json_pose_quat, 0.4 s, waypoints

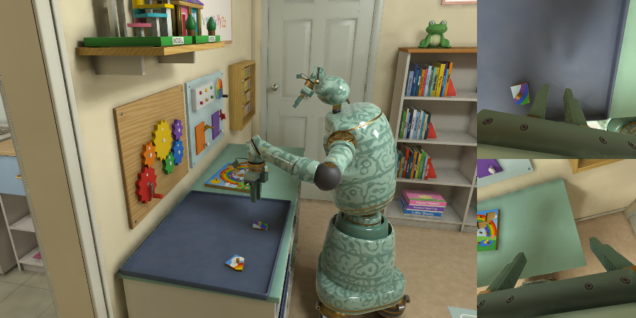R 391 -397 298, 56 1 -83, 1 -100 0, 110. L 456 433 82, 0 1 -100, -30 -95 -1, 26. Base. Camera 214 1615 686, 24 -91 -34, -97 -25 -1
{"right": {"position": [0.391, -0.397, 0.298], "rotation": [0.002, -0.956, -0.003, -0.293], "gripper": 0.110}, "left": {"position": [0.456, 0.433, 0.082], "rotation": [0.004, -0.988, 0.154, 0.003], "gripper": 0.026}, "base": [0.000, 0.000, 0.000]}

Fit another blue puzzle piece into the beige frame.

{"right": {"rotation": [0.001, -0.956, -0.002, -0.293]}, "left": {"position": [0.424, 0.519, 0.066], "rotation": [0.003, -0.948, 0.317, 0.002]}}
